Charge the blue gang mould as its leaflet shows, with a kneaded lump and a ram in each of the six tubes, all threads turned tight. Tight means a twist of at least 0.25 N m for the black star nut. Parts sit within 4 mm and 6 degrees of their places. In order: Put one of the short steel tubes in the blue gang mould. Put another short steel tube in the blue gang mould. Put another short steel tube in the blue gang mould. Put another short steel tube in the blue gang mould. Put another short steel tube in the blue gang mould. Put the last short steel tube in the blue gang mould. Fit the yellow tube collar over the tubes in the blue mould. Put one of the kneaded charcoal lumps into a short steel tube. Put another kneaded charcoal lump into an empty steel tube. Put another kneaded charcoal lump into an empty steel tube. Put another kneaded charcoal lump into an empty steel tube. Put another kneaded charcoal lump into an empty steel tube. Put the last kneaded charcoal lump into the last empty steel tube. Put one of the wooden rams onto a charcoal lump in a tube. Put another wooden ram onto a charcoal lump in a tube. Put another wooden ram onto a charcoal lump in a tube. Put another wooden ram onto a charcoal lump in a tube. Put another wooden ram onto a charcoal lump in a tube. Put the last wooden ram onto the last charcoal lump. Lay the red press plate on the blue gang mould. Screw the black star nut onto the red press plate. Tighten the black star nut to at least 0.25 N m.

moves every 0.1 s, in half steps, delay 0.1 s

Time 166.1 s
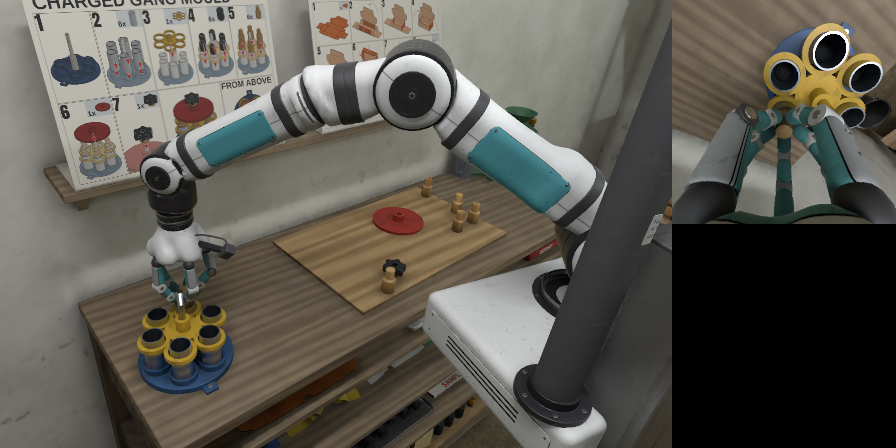C531 R439648433501600502404501474022t500481646i518494646m512515647r489516646l482494647e530540412

R572450528500498500500r497504500
R597464538m501502500l497499500
R612482543500496500500
R616498547500494498500
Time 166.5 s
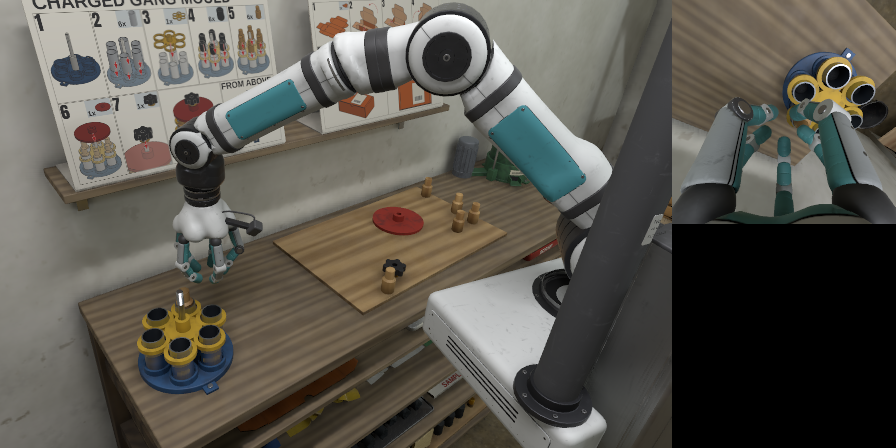C531 R456640439500600502404500473034t500475647i524493646m515520647r485520646l476492647e544525414

R616508547500492498500
R616512545500492498500
R616512545500492500500
R616512545500492500500
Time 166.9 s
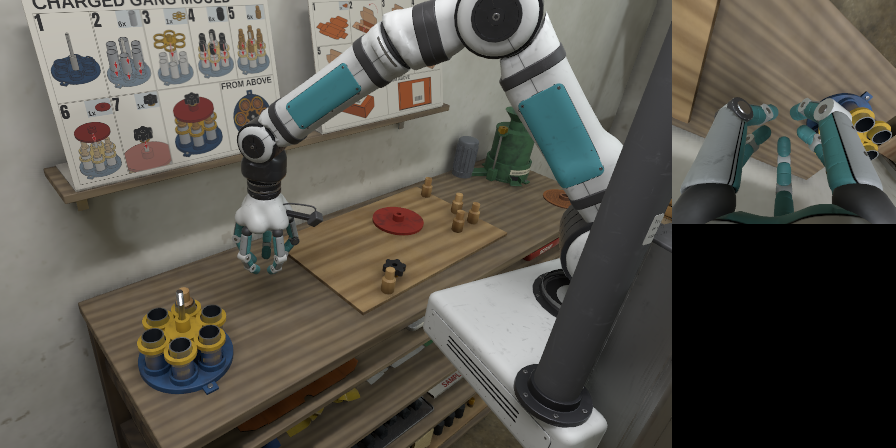C531 R481642449500600501406501467034t500475647i524492646m515520647r485520646l476492647e557516416

R616512545500492498500
R614512545500492498500
R614514545500492500500
R616514545500492500500
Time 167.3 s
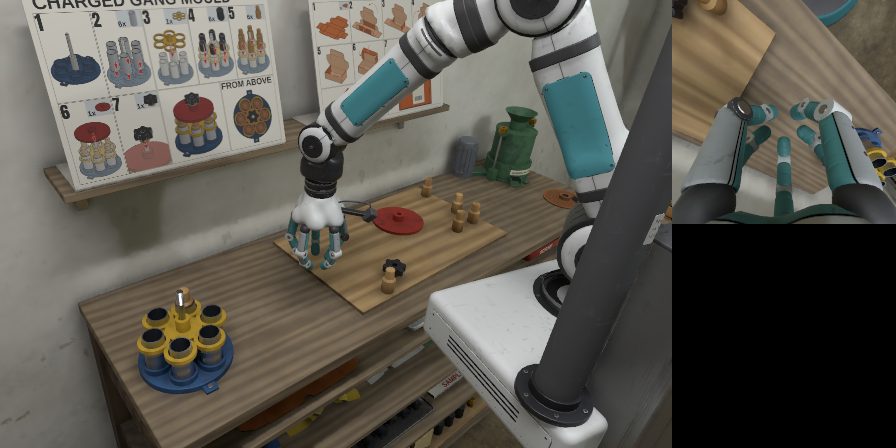C531 R505645458500600501408500461034t500475647i524492646m515520647r485520646l476492647e569511418

R614514545500492498500
R608514544500494498500
R597514538
R581514530
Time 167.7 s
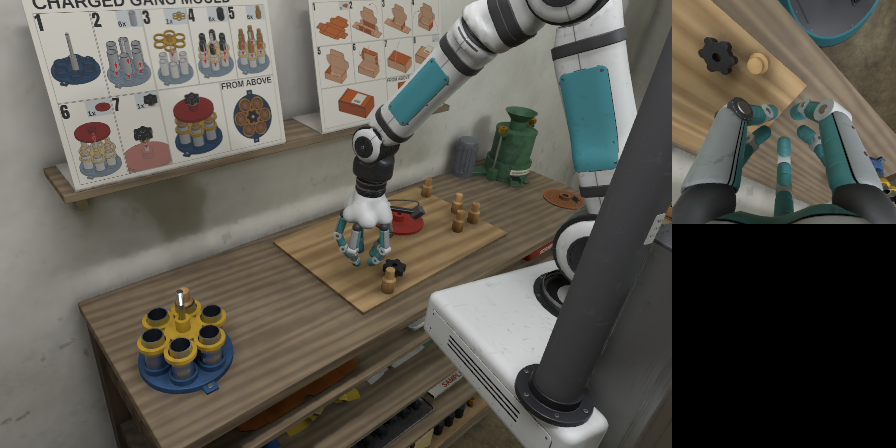C531 R529648468500600500410500457034t500475647i524492646m515520647r485520646l476492647e578508421

R562516523
R541520517
R525522510
R512514503
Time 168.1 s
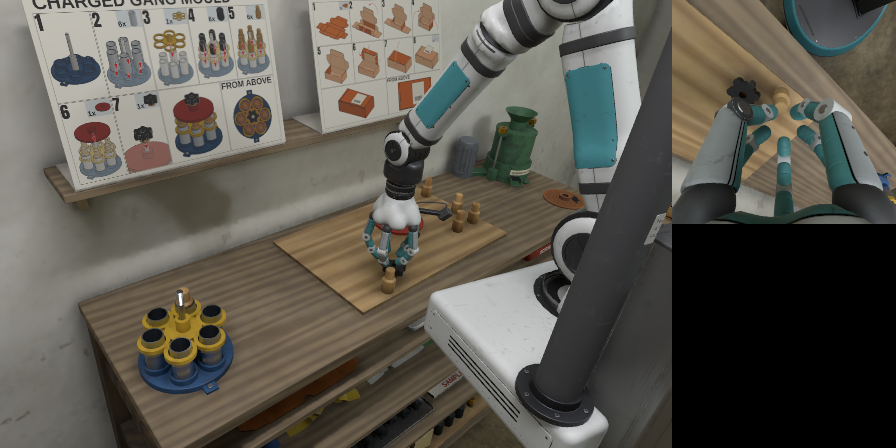C531 R541653472500600500410500457034t500475647i524492646m515520647r485520646l476492647e579509424

hold
hold
hold
hold
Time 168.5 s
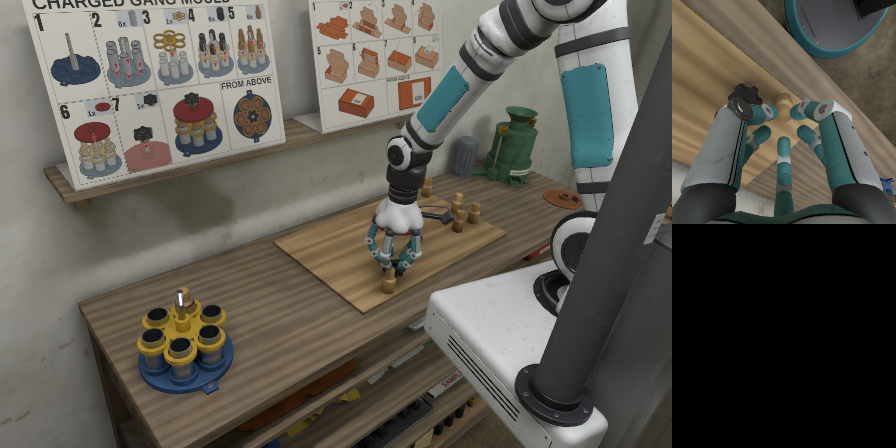C531 R541654472500600500410500457034t500475647i524492646m515520647r485520646l476492647e579509425

R502516500
R502534500
R502538500
R502532500
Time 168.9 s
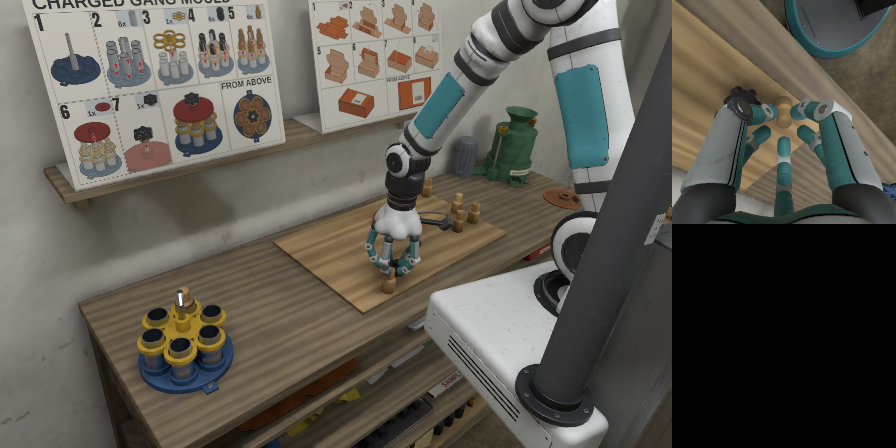C531 R541659472500600500410500457034t500475647i524492646m515520647r485520646l476492647e577511427

R504518500
R504506498
hold
hold
